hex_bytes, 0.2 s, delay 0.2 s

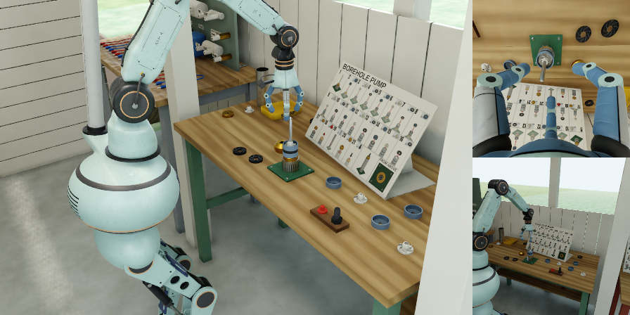R 125 657 1480, 0 100 0, 0 0 100, 76, tips 0 -46 147, 40 23 147, -40 23 147. Base. Camera 880, -3 49 87, 100 6 0

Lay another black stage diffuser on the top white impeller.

90B8BE9A781080E7CD736800800800800800800800800800800800800
